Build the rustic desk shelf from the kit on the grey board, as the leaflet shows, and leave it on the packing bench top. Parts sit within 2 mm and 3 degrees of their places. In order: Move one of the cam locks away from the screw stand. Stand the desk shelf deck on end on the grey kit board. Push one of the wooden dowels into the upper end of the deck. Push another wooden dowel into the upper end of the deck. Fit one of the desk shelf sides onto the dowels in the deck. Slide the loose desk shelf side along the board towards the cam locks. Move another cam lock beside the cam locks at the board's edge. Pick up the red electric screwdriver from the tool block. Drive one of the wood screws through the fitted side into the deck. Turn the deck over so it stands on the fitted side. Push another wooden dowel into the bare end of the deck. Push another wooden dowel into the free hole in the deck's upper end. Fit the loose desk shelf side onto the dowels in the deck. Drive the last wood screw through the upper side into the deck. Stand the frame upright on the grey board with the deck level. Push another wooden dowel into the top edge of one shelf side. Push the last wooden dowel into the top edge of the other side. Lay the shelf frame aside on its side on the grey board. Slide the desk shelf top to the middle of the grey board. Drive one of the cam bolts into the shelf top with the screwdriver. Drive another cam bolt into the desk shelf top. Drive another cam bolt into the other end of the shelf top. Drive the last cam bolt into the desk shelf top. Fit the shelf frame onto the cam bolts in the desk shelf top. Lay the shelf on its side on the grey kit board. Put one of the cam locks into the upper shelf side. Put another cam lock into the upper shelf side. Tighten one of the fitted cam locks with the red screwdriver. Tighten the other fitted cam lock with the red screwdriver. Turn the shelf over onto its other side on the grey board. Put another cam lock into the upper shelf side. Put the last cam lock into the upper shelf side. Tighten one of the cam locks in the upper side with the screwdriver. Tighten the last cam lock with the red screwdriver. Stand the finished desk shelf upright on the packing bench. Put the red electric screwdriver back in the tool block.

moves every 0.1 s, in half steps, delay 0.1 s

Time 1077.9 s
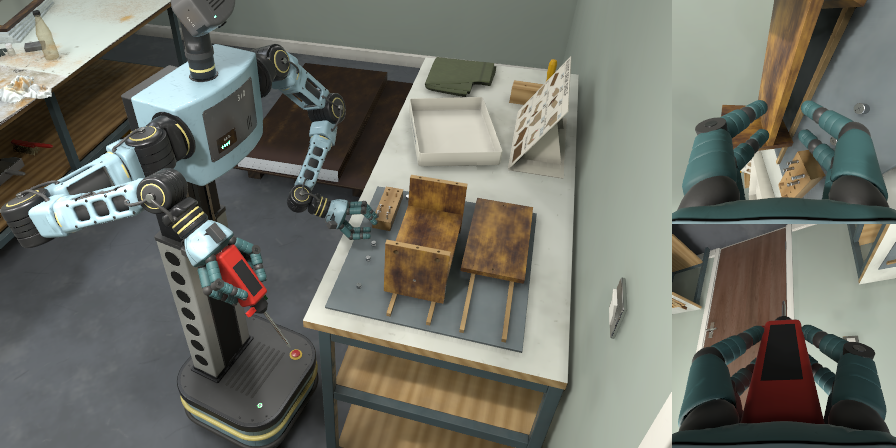C541 R450693431561567459556500583035t518473629i519524630m481525630r481475630e346682469 L512788580591540486458589483034t518525631i519475631m481475631r481525631e483733654

Ri502455471m502455472r502544472 L482486504494492518500
Ri502455471m502455472r502544472 L490492503
Ri502455471m502455472r502544472
Ri502455471m502455472r502544472
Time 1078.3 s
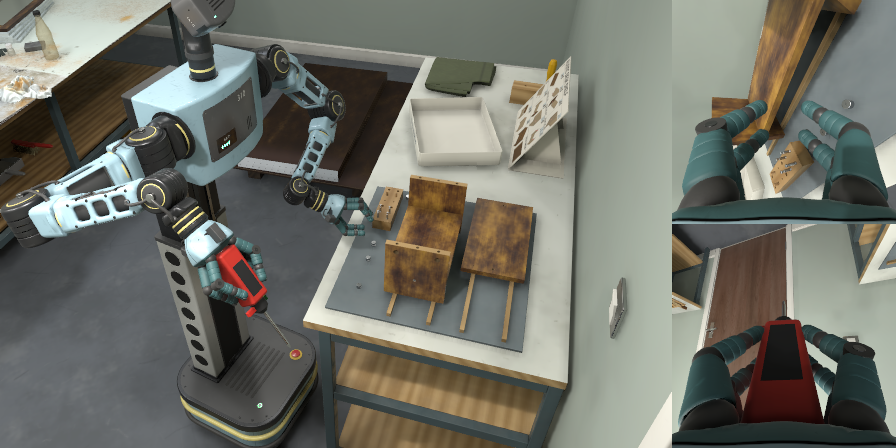C541 R450693431561567459556500583035t518473629i519524630m481525630r481475630e346682469 L509786580588547488452585480034t518525631i519475631m481475631r481525631e483733655

Ri502455471m502455472r502544472
Ri502455471m502455472r502544472
Ri502455471m502455472r502544472
Ri502455471m502455472r502544472 L500500504504500500500
Ri502455471m502455472r502544472 L504500502510500503500
Ri502455471m502455472r502544472 L508502503519502508500e494504499
Ri502455471m502455472r502544472 L512506503527504512500e488508503
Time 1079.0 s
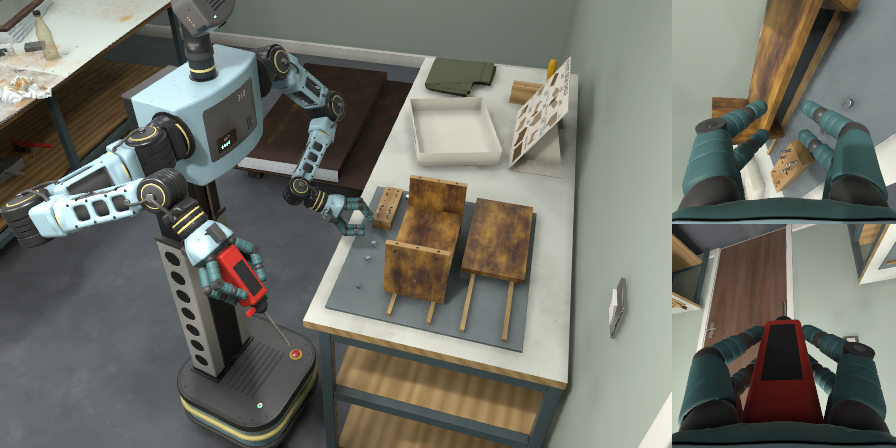C541 R450693431561567459556500583035t518473629i519524630m481525630r481475630e346682469 L510787580587548490451585482034t518525631i519475631m481475631r481525631e483733654

Rt500531487i502455471m502455472r502544472 L515508507537508517500e479512506
Ri502455471m502455472r502544472 L517510511544512522500e473514508
Ri502455471m502455472r502544472 L521510516550516528500e469516509
Ri502455471m502455472r502544472 L524512522553522533500e463516511
